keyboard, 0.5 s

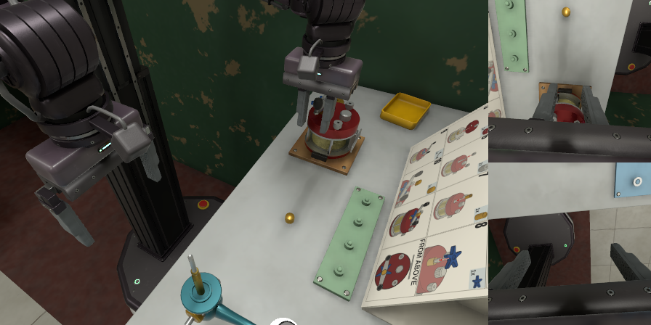R -172 312 250, 0 100 0, -51 0 -86, 110. L 116 333 442, 0 100 -1, -86 0 52, 32. Base. Camera 489, -2 70 72, 100 3 0

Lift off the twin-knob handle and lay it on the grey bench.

L> d40 r15 w97
